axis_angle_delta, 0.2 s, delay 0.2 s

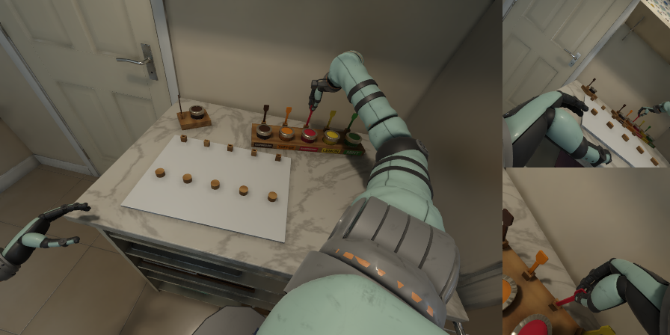R 379 -747 129, 0 0 -100, 72 -70 0, 0, tips 13 34 104, 19 45 104, 3 44 104. L 511 0 58, -50 -86 -3, -86 50 0, 68, tips 13 1 104, 18 -80 106, 3 -80 105. Base. Head -48 41. Camera 115 -65 489, 42 -56 -72, -74 -67 9

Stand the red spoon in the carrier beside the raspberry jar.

right position: 0.0 0.0 -1.0; gripper: 0.0; thumb: 0.1 1.3 -0.6; index: -0.2 -0.7 -0.3; middle: 0.0 -0.5 -0.2
left position: 0.0 0.0 0.0; rotation: -0.64 -0.77 0.02 0.1; gripper: 6.9; thumb: 0.0 0.0 0.0; index: 0.0 0.0 0.0; middle: 0.0 0.0 0.0
base: 0.0 0.0 0.0
